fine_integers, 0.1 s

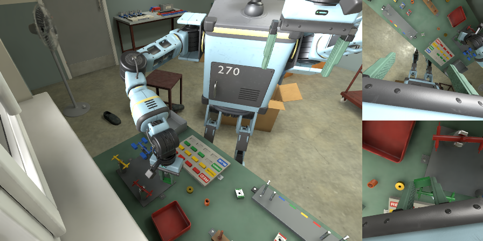R 522 -195 856, -1 0 -100, -6 -100 0, 33. L 474 98 1338, -1 0 -100, 0 -100 0, 110. Base. Camera 921 -23 1509, -74 -22 -64, -29 96 1
52216,-19464,85608,31375,-921,-94,3306,47411,9771,133767,31396,4,-104,11000,0,0,0

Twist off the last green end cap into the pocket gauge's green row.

51608,-18857,87309,31334,-1879,-95,0,47380,9771,133820,31396,3,-97,11000,7,-9,0
